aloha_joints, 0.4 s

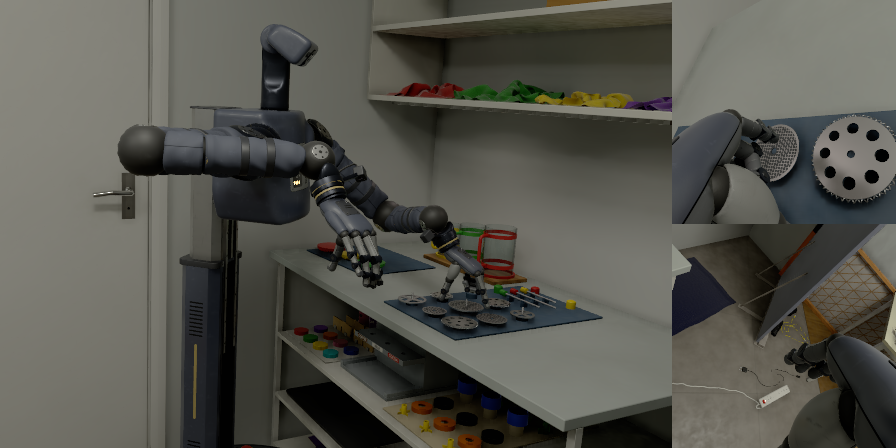R joints 69 101 -68 133 -120 73 -111, 399 -440 240, 0 0 -100, 87 -50 0, 96, tips 15 -12 123, 21 106 124, 4 106 125, -13 107 122, -28 104 102. L joints 42 30 -57 104 23 -77 50, 550 92 61, -1 0 -100, -99 15 1, 72, tips 15 12 123, 15 -106 123, 6 -44 74, -10 -40 66, -21 -39 60. Torso joints 720. Base. Camera 725 -1649 565, -28 94 -19, 95 30 5
[0.726, 0.518, -1.002, 1.815, 0.405, -1.350, 0.864, 0.75, 0.015, 0.012, 0.123, 0.015, -0.106, 0.123, 0.006, -0.044, 0.074, -0.010, -0.040, 0.066, -0.021, -0.039, 0.060, 1.202, 1.764, -1.184, 2.326, -2.097, 1.271, -1.946, 1.00, 0.015, -0.012, 0.123, 0.021, 0.106, 0.124, 0.004, 0.106, 0.125, -0.013, 0.107, 0.122, -0.028, 0.104, 0.102, 0.720, 0.000, 0.000, 0.000]

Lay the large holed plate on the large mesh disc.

[0.764, 0.394, -1.045, 1.758, 0.392, -1.350, 0.818, 0.75, 0.015, 0.012, 0.123, 0.015, -0.105, 0.123, 0.006, -0.044, 0.074, -0.010, -0.040, 0.066, -0.021, -0.039, 0.059, 1.202, 1.764, -1.184, 2.326, -2.097, 1.270, -1.945, 1.00, 0.015, -0.012, 0.123, 0.021, 0.106, 0.124, 0.004, 0.106, 0.125, -0.013, 0.107, 0.122, -0.028, 0.104, 0.102, 0.720, 0.000, 0.000, 0.000]
